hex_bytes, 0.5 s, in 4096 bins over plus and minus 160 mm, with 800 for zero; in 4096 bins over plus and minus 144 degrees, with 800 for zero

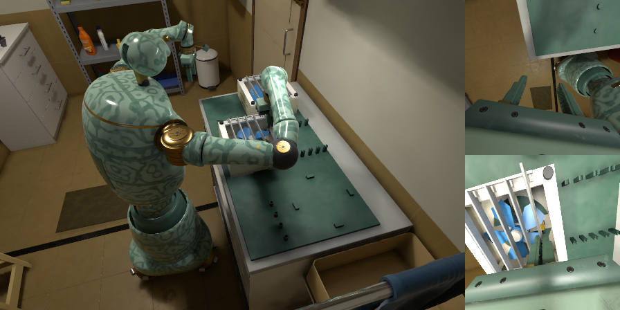R 122 688 809, -1 100 3, 98 0 22, 3. L -227 665 1166, 0 100 0, -12 0 -99, 60. Base. Camera 1659, -3 73 68, 100 4 0

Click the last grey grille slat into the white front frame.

7F5804875800800800FFF800800800800800800736800800800
